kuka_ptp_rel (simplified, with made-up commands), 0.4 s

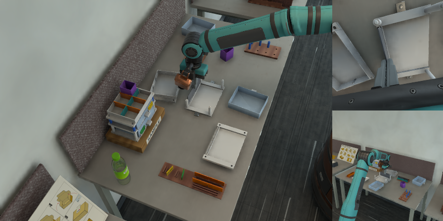R joints -32 34 80 3 66 -79, 809 485 708, -2 4 -100, -94 -35 1, 1. Camera 94 1246 1860, 48 -39 -78, -70 -71 -8

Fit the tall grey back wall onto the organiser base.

PTP_REL {A1 0.06, A2 0.03, A3 0.25, A4 -0.61, A5 -0.16, A6 -0.02}
GRIP(0.0)
